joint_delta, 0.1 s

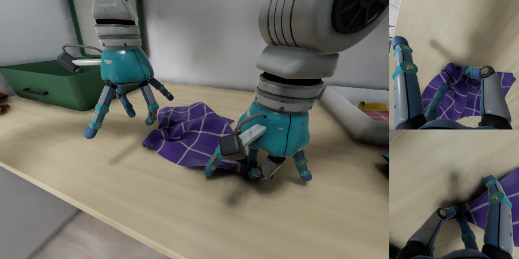R joints 100 34 -106 120 -95 57 -76, 325 -83 821, 0 0 -100, 100 -1 0, 0, tips 0 2 122, 75 0 122, 0 8 127, -83 0 119. L joints 94 48 -94 109 -87 70 138, 418 141 871, 1 1 -100, 51 86 1, 41, tips 0 28 122, 94 0 110, 0 -27 122, -96 0 109. Torso joints 403. Base. Head 4 34. Camera 166 6 1013, 83 6 -56, 7 -100 0

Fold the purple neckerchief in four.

R500500500500501500499501t500526477i500500500m500457458r498500498 L507514510511511510423505t500502501i502500498m500497501r499500499
